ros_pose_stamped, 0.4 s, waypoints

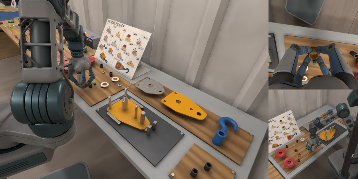R 332 260 55, 0 0 -100, 32 95 0, 27, tips 0 -21 157, 23 0 157, 0 25 157, -23 0 157. Base. Camera 252 -461 540, 38 70 -60, 90 -44 5
pose: {position: {x: 0.3316, y: 0.2597, z: 0.0550}, orientation: {x: -0.162, y: -0.987, z: -0.002, w: 0.001}}
gripper: {position: 0.0267}
thumb: {thumb_x: 0.0000, thumb_y: -0.0208, thumb_z: 0.1571}
index: {index_x: 0.0232, index_y: 0.0000, index_z: 0.1571}
middle: {middle_x: 0.0000, middle_y: 0.0249, middle_z: 0.1574}
ring: {ring_x: -0.0229, ring_y: 0.0000, ring_z: 0.1569}
base: {forward: 0.0000, left: 0.0000, turn_left: 0.000}

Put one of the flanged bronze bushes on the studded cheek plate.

pose: {position: {x: 0.3787, y: 0.1842, z: 0.1269}, orientation: {x: -0.113, y: -0.994, z: 0.000, w: 0.003}}
gripper: {position: 0.0125}
thumb: {thumb_x: 0.0000, thumb_y: -0.0109, thumb_z: 0.1525}
index: {index_x: 0.0092, index_y: 0.0000, index_z: 0.1508}
middle: {middle_x: 0.0000, middle_y: 0.0088, middle_z: 0.1505}
ring: {ring_x: -0.0090, ring_y: 0.0000, ring_z: 0.1506}
base: {forward: 0.0002, left: 0.0000, turn_left: -0.001}
